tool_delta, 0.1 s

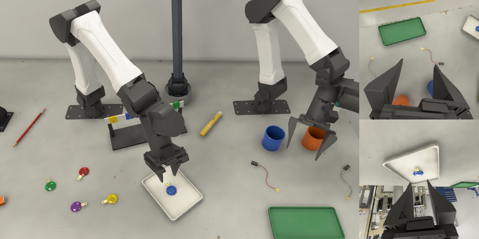R -36 689 384, 29 81 -52, 86 2 51, 37. L 335 635 430, -32 76 -56, -86 0 50, 75. Camera 743, 0 76 65, 100 0 0

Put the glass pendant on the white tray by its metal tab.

R471501480500499500503
